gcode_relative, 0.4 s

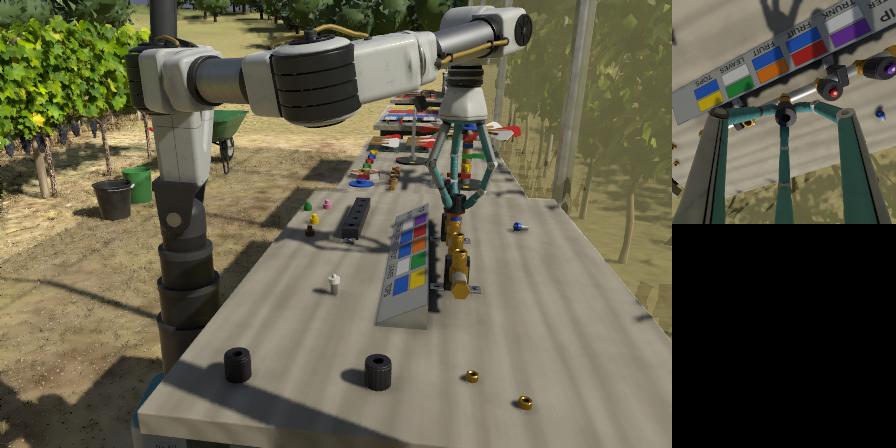R 566 -230 122, 0 0 -100, 91 42 0, 25, tips 0 -17 198, 18 11 199, -16 10 199. Base. Camera 328 -1156 387, 2 95 -31, 100 -2 0

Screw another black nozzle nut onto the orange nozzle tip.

G91 G1 X0.3 Y-0.2 Z-9.8 A0.0 B0.0 C0.0 S10.8
M100 (thumb) 0.0 -1.0 0.9
